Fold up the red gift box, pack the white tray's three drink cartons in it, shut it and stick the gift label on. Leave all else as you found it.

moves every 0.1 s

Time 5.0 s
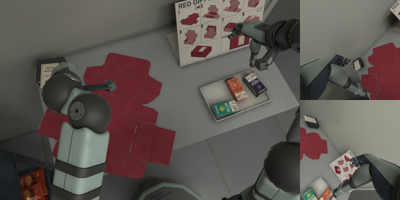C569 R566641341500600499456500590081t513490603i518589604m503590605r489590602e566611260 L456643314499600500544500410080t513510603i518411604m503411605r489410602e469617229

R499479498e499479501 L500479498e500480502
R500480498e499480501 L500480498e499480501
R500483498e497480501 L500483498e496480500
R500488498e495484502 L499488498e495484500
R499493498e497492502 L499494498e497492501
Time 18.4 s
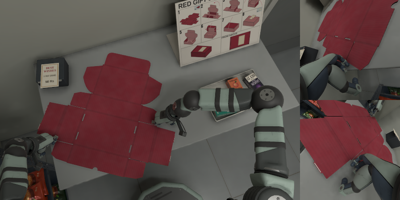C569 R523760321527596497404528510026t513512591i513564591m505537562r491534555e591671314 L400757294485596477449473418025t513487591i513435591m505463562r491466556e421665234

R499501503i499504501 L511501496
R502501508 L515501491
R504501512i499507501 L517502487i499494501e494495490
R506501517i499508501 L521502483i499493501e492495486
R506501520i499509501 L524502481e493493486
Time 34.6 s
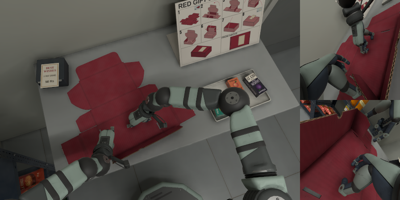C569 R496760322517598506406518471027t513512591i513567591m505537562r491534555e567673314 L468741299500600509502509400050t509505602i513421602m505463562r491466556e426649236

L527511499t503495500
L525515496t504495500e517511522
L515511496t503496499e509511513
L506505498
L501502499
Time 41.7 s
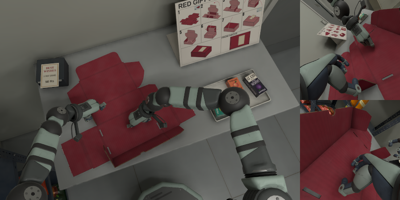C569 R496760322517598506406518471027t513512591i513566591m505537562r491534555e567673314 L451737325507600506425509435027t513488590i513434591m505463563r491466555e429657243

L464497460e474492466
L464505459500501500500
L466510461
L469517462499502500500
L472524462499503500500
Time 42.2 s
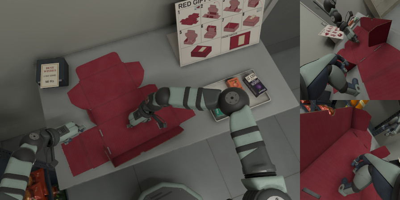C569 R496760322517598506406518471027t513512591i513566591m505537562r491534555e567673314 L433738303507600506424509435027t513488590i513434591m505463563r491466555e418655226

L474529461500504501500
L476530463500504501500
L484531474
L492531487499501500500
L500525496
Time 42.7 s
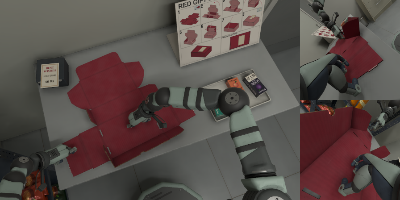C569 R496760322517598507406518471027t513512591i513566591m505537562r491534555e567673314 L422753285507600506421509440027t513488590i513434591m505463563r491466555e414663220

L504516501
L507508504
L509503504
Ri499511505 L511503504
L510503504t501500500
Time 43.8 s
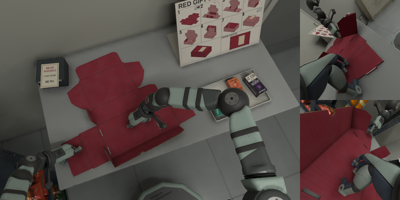C569 R496760322517598506406518471027t513512591i513565591m505537562r491534555e567673314 L425758286506600505421508440029t512490591i513434591m505463563r491466555e415664222

Ri498513505 L504492500
Ri498513505 L504487500t502495499e497496493
L505485501e498493493
L508483503t503494498
L511480505
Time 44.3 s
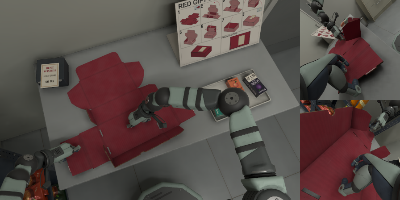C569 R496760322517598506406518471027t513512591i513565591m505537562r491534555e567673314 L426752286506600505421508440028t512489591i513434591m505463563r491466555e415661220

Ri498513505 L515479507
L518481508
L521483509
Ri498514505 L523486510500500499500t502494498
L524491510
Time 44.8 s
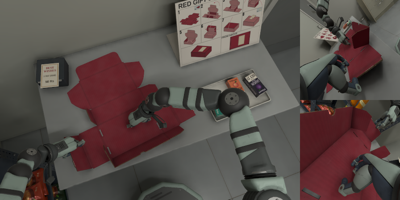C569 R496760322517598507406518471027t513512591i513566591m505537562r491534555e567673314 L432742290506600505421508440026t514487590i513434591m505463563r491466555e416654219

L525494511
L525499511
L524501510t501500500
L521503509t500502501
L518504508t500503501
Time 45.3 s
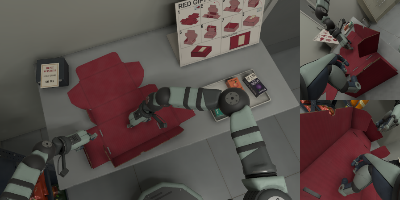C569 R496760322516598506406518471027t513512591i513567590m505537562r491534555e567673314 L444740296507600505420508440022t514483589i513434591m505463563r491466555e418652224

L512503505t500504502
Lt500504502
Ri498512505 Lt500504501
hold
Lt500503501
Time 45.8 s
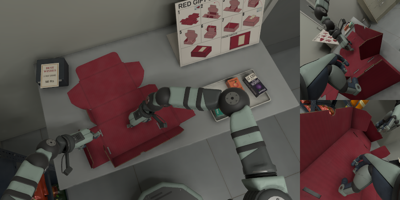C569 R496760322516598506406518471027t513512591i513567590m505537562r491534555e567673314 L447740297507600506421509440026t513487590i513434591m505463563r491466555e419652226

Lt500503501
hold
L495503497
L484502492
L476497489t500503500
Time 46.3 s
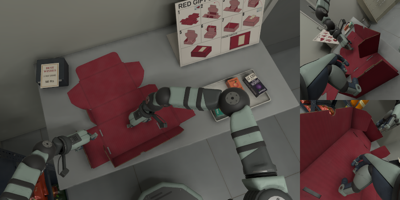C569 R496760322516598506406518470027t513512591i513567590m505537562r491534555e567673314 L443739295506600505421508440027t513488591i513434591m505463563r491466555e418652224

L480487491499500500500
R507507499 L497479499498500502500t500501500e501487493
R512490497i498512505 L523478512496500505500t500499500
R516474496500502498500 L544485520495500507500t500498500
R519464495500505501500i500502501 L552493523495500509500
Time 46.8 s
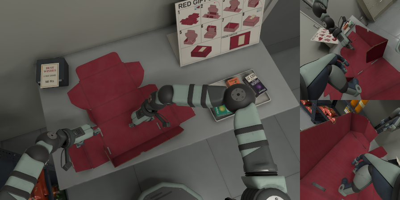C569 R499755321519598506406520471032t513512591i511577595m505537562r491534555e571669315 L447732298501600500420501440028t513489591i513434591m505463563r491466555e422645226

R523463492500508504500i502492497 L552503520494500509500
R528470489500512506500i502490496e547492497 L548516518495500508500
R532475489499516508500e555500493 L542528517495500507500
R535480488499517509500 L532539514496500506500
R537487485499517510500 L522544510497500505500
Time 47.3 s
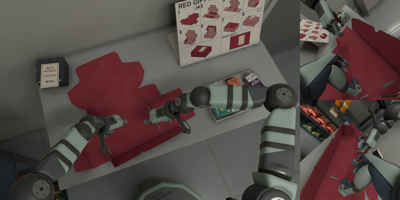C569 R516739316505600501400505498028t513512591i513567591m505537562r491534555e598664312 L471745309485598489422482441027t513488591i513434591m505463563r491466555e438647248

R539495481500517509500 L511543504498500503500
R539503478500516508500 L504536499e506530513
R536510478501514507500 L499528497
R527517483501511506500 L497519497
R513525492500507504500 L497510497
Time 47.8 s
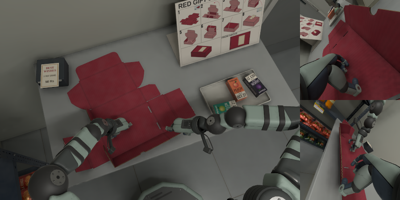C569 R534743307492600502403492524028t513512591i513567591m505537562r491534555e626671299 L473758311484598489422481441026t513488591i514436589m505463563r491466555e442659255

R501528503500503502500 Li499497503
R492523511 Li499497503
R488513516500500500500 Li499496504
R487502520 L496508496i499495505
R485497522 Li499494505
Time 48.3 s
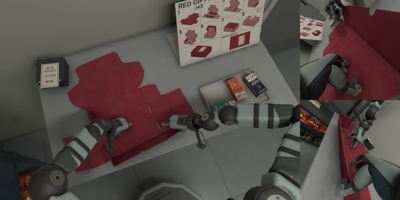C569 R531751313491600502404491525028t513512591i513567591m505537562r491534555e621675302 L473758311485598490421482441025t513488591i514437589m505463563r491466555e441659254

R482499522e483503512 Li498493505
R482501520e480503512
R485500513e485501509 Li498492505
R489497508t499502500 Li498491505
hold
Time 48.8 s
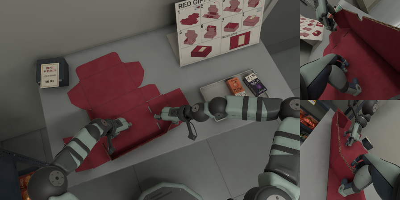C569 R523751322491600502404491525028t513511591i513567591m505537562r491534555e613675307 L473758311486598490421482441025t513488591i514436590m505463563r491466555e441659254

Rt499502499 Li498490505
Li498490505
Li498489505
Li498488505
R498500500t501501500
R497500501 Li498487505
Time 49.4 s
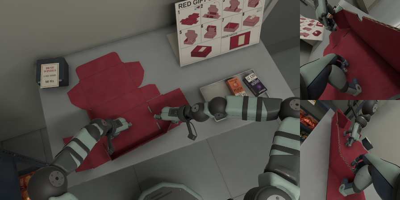C569 R523751322491600503404491525027t513512590i513567591m505537562r491534555e613675307 L473758311486598490421482441026t513488591i514436590m505463563r491466555e441659254

hold
Rt500501500
Li497486505
Rt499500500
R498500500t498499500i499501500
R492495501500504500500t499495502i499504502
R485488502500509500500t499490506i499508506 Li497485505
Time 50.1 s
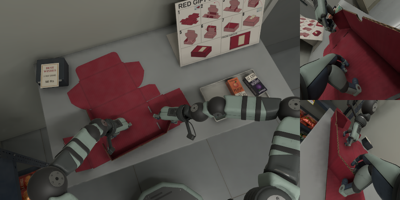C569 R522750322491600502404491526028t512512591i513568592m505537562r491534555e612675307 L473758311486598490421482441026t513488591i513435591m505463563r491466555e441659254

R479484501500512499500t499485510i500510509 Li497485504
R476484499500515499500t499488509i500505507
R476488496500517500500t501494505i501503504 Li497484504
R477491493500518500500t500500503i500501502
R479498488500516500500t501503501
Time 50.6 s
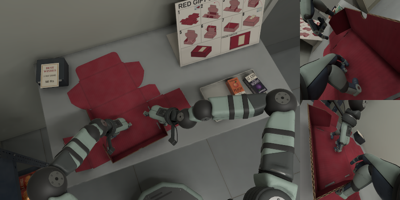C569 R510743321493600505415491552050t510495602i513578602m505537562r491534555e599671312 L473758310486598490421482441026t513488591i513435591m505463563r491466555e441659254

R480504483500513500500e464502509
R484511479t502504500e471509506
R488515478499503500500t503504500 Li497484504
R493512484t503503499
R497507493t503502499
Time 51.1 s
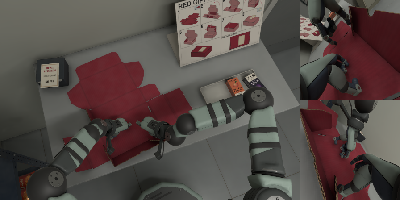C569 R502747311493600505422491562045t511500602i512579602m505537562r491534555e585674315 L473758310486598490421482441026t513488591i513434591m505463563r491466555e441659254

Rt502501499
R501501500
hold
hold
Rt501499500
hold
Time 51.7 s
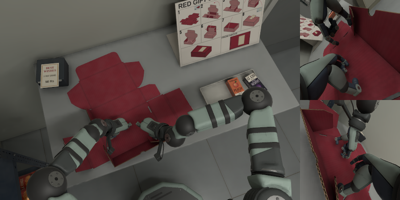C569 R502748310493600505422491562043t512502601i512579602m505537562r491534555e585674315 L473758310486598490421482441027t513488591i513434591m505463563r491466555e441659254

Rt501498500 Li497484504
hold
hold
Rt501498499
R504496503500497500500t500502497i500497497
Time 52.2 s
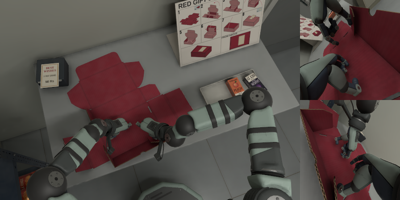C569 R502748310493600505422491562044t513501601i512579602m505537562r491534555e585674315 L473758310486598490421482441027t513488591i513434591m505463563r491466555e441659254

R511486509500489500500t500506493i500494493 L497511496
R518478511501483500500t500509491i500491490
R522475507501481500500t500506496i500493495
R522478506500481500500t500509499i501492499m500500499r500500499
R519483516499481500500t501517496i502484495m500500497r500500497
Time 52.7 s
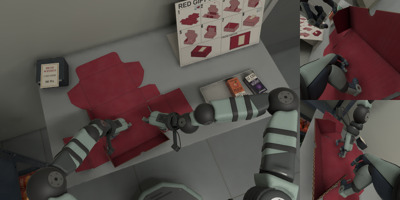C569 R511737314492600504408491538030t512510593i513568594m505537562r491534555e603668311 L472758310486598490421483441027t513488591i513433591m505463563r491466555e441659254

R517489527499480499500t500500497i500501497m500500501r501500500
R514496536500481499500t501497497i500504498m500500501r500500501
R510503540500482500500t500494500i499506501m500500502e500503501
R505511543500483500500t500497500i500502501e488507507
R500519545500485500500t500499500i500501500 Li498486504
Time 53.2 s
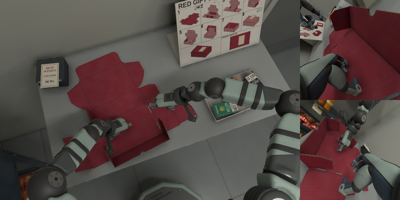C569 R518737333491600501401491505026t513513591i513566592m505537562r491534555e606668310 L472758310486598490421482441027t513488591i513433590m505463563r491466555e441659254

R496526546500486500500
R494528545499487500500 L497511496
R494528542499489500500 Li497486504
R494525539500490500500e444514506
R495526529501492500500e450519502
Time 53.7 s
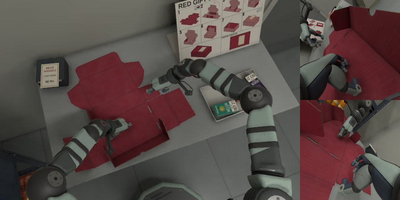C569 R515751356491600497402491482027t513512591i513567591m505537562r491534555e581674315 L473758310486598490421483441027t513488591i513434590m505463563r491466555e441659254

R496528519501495500500
R497525508
R497518501
R495509498 Li498487505
R493503497
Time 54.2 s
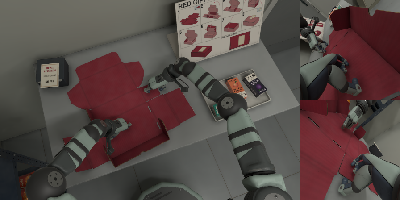C569 R512761360491600498403491477027t513512590i513567591m505537562r491534555e569683313 L472758310486598490421483441027t513488591i513433590m505463563r491466555e441659254

R491504495
R490503495
R491504495 Li498488505
hold
hold
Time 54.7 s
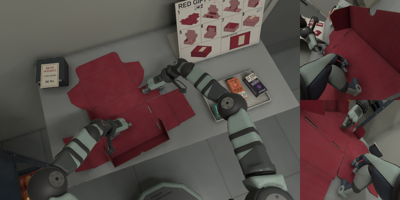C569 R511761359492600499403492478029t513510591i513567591m505537562r491534555e568683313 L473758310485598490422482441026t513488591i513434590m505463563r491466555e441659254

R496500495t500503499
R498496495t500504499
R498491497
R498487497t503504499
R495484496t503504498
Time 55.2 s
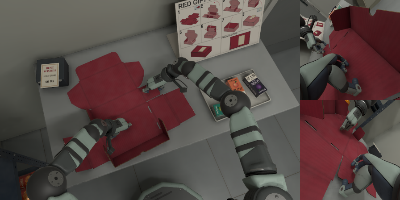C569 R511758359492600498403492477028t511511591i513567591m505537562r491534555e571680314 L473758310486598490421483441026t513488591i513434590m505463563r491466555e441659254

R492482495
R487479492t503504498
R482477489 Li497486505
R478479487
R475484486t504503499
